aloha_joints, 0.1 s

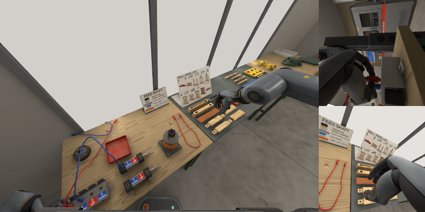R joints 14 102 -14 117 -100 52 -145, 502 -309 351, 0 0 -100, 100 0 0, 27, tips 17 25 124, 25 68 124, 6 69 125, -15 69 121. L joints 6 76 -96 57 -5 103 -53, 142 413 67, 35 -82 -45, 72 55 -43, 2, tips 14 -30 108, 24 -53 110, 6 -45 64, -14 -43 56. Torso joints 791. Base. Camera 131 -1 748, 70 0 -71, 0 -100 0
[0.113, 1.325, -1.681, 0.995, -0.093, 1.804, -0.933, 0.02, 0.014, -0.030, 0.108, 0.024, -0.053, 0.110, 0.006, -0.045, 0.064, -0.014, -0.043, 0.056, 0.250, 1.777, -0.250, 2.036, -1.746, 0.915, -2.525, 0.29, 0.017, 0.025, 0.124, 0.025, 0.068, 0.124, 0.006, 0.069, 0.125, -0.015, 0.069, 0.121, 0.791, 0.000, 0.000, 0.000]

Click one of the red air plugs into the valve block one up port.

[0.113, 1.323, -1.682, 0.987, -0.093, 1.806, -0.935, 0.00, 0.017, -0.031, 0.107, 0.025, -0.060, 0.109, 0.006, -0.046, 0.071, -0.014, -0.041, 0.064, 0.252, 1.776, -0.250, 2.037, -1.748, 0.919, -2.523, 0.29, 0.017, 0.025, 0.123, 0.025, 0.069, 0.124, 0.006, 0.069, 0.125, -0.015, 0.069, 0.121, 0.791, 0.000, 0.000, 0.000]
